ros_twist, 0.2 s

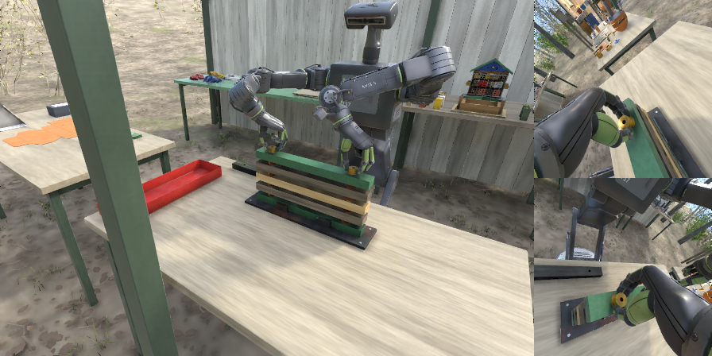R 509 -142 1016, -2 -1 -100, -77 64 1, 23, tips 15 27 124, 23 65 125, 6 65 125, -10 40 66, -22 39 59. L 507 159 1015, 0 0 -100, 1 -100 0, 22, tips 15 -27 125, 24 -64 125, 6 -65 125, -10 -40 66, -22 -39 59. Base. Camera 1325 435 1399, -72 -53 -45, -59 81 0

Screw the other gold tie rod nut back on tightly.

right_twist: {linear: {x: 0.003, y: -0.004, z: -0.002}, angular: {x: -0.04, y: -0.03, z: -1.86}}
right_gripper: {position: 0.007}
right_thumb: {thumb_x: 0.007, thumb_y: 0.074, thumb_z: -0.025}
right_index: {index_x: -0.004, index_y: -0.033, index_z: -0.011}
right_middle: {middle_x: -0.002, middle_y: -0.037, middle_z: -0.015}
right_ring: {ring_x: 0.000, ring_y: 0.000, ring_z: 0.000}
right_little: {little_x: 0.002, little_y: 0.000, little_z: -0.005}
left_twist: {linear: {x: 0.002, y: 0.002, z: -0.003}, angular: {x: -0.02, y: 0.01, z: -1.88}}
left_gripper: {position: 0.003}
left_thumb: {thumb_x: 0.015, thumb_y: -0.122, thumb_z: -0.058}
left_index: {index_x: -0.008, index_y: 0.060, index_z: -0.023}
left_middle: {middle_x: -0.003, middle_y: 0.058, middle_z: -0.025}
left_ring: {ring_x: 0.000, ring_y: -0.004, ring_z: -0.010}
left_little: {little_x: 0.001, little_y: 0.001, little_z: -0.016}
cmd_vel: {linear: {x: 0.000, y: 0.000}, angular: {z: 0.00}}
